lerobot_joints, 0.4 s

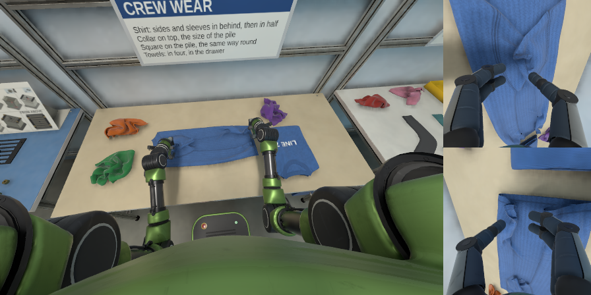R joints 5 0 106 17 -43 157, 618 -242 902, 42 0 -91, -89 -18 -42, 38, tips 0 -28 145, 12 27 147, -12 26 147. L joints 5 -13 118 15 -42 159, 534 233 903, 43 0 -90, 89 -17 42, 37, tips 0 28 145, 12 -27 147, -12 -26 146. Torso joints 650. Base. Head -6 60. Camera 99 -7 1639, 49 -5 -87, -10 -100 0
{"right_j1.pos": 5.2, "right_j2.pos": 0.4, "right_j3.pos": 105.6, "right_j4.pos": 17.0, "right_j5.pos": -42.8, "right_j6.pos": 157.5, "right_grip.pos": 30, "right_thumb_x.pos": 0.0, "right_thumb_y.pos": -28.0, "right_thumb_z.pos": 145.4, "right_index_x.pos": 11.5, "right_index_y.pos": 27.0, "right_index_z.pos": 146.7, "right_middle_x.pos": -11.5, "right_middle_y.pos": 26.3, "right_middle_z.pos": 146.6, "left_j1.pos": 4.6, "left_j2.pos": -12.5, "left_j3.pos": 118.4, "left_j4.pos": 15.3, "left_j5.pos": -42.3, "left_j6.pos": 159.2, "left_grip.pos": 30, "left_thumb_x.pos": 0.0, "left_thumb_y.pos": 27.9, "left_thumb_z.pos": 145.5, "left_index_x.pos": 11.5, "left_index_y.pos": -26.7, "left_index_z.pos": 146.6, "left_middle_x.pos": -11.5, "left_middle_y.pos": -26.4, "left_middle_z.pos": 146.4, "t1.pos": 650.4, "forward.pos": 0.0, "left.pos": 0.0, "turn_left.pos": 0.0, "pan.pos": -5.7, "tilt.pos": 60.3}

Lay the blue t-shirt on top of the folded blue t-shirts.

{"right_j1.pos": 5.2, "right_j2.pos": 0.5, "right_j3.pos": 106.1, "right_j4.pos": 16.8, "right_j5.pos": -43.4, "right_j6.pos": 157.7, "right_grip.pos": 29, "right_thumb_x.pos": 0.0, "right_thumb_y.pos": -28.4, "right_thumb_z.pos": 145.4, "right_index_x.pos": 11.5, "right_index_y.pos": 27.2, "right_index_z.pos": 146.8, "right_middle_x.pos": -11.5, "right_middle_y.pos": 26.2, "right_middle_z.pos": 146.7, "left_j1.pos": 4.6, "left_j2.pos": -12.5, "left_j3.pos": 118.8, "left_j4.pos": 15.2, "left_j5.pos": -42.8, "left_j6.pos": 159.3, "left_grip.pos": 30, "left_thumb_x.pos": 0.0, "left_thumb_y.pos": 27.8, "left_thumb_z.pos": 145.5, "left_index_x.pos": 11.5, "left_index_y.pos": -26.4, "left_index_z.pos": 146.6, "left_middle_x.pos": -11.5, "left_middle_y.pos": -26.9, "left_middle_z.pos": 146.5, "t1.pos": 661.4, "forward.pos": -0.1, "left.pos": 0.0, "turn_left.pos": 0.0, "pan.pos": -5.8, "tilt.pos": 60.3}
